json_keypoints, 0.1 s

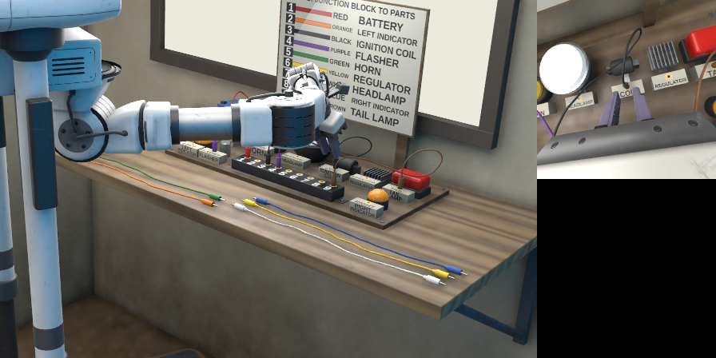R 892 157 86, 50 17 -85, 32 -95 0, 23. Base. Camera -218 -1372 727, 49 80 -36, 86 -51 5
{"arm": {"points": [831.8, 136.5, 187.3, 885.4, 177.4, 85.7, 899.2, 136.4, 85.7]}, "base": [0.0, 0.0, 0.000]}

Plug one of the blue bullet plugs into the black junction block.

{"arm": {"points": [828.1, 141.4, 239.2, 875.9, 175.3, 132.3, 885.7, 133.1, 132.1]}, "base": [0.1, 0.0, 0.000]}
